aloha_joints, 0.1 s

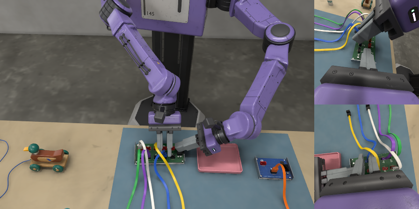R joints 97 -20 52 36 88 54 32, 682 126 856, 55 14 -83, 25 -97 0, 17. L joints 82 43 77 64 143 60 -106, 643 167 839, 20 -84 -51, -97 -25 2, 0. Torso joints 676. Camera 1124 213 1531, -67 -17 -72, -24 97 -1
[1.431, 0.757, 1.339, 1.110, 2.494, 1.054, -1.851, 0.00, 1.690, -0.341, 0.907, 0.630, 1.544, 0.946, 0.554, 0.18, 0.676]

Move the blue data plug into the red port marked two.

[1.420, 0.735, 1.325, 1.080, 2.483, 1.058, -1.852, 0.00, 1.665, -0.360, 0.911, 0.575, 1.553, 0.957, 0.514, 0.18, 0.675]
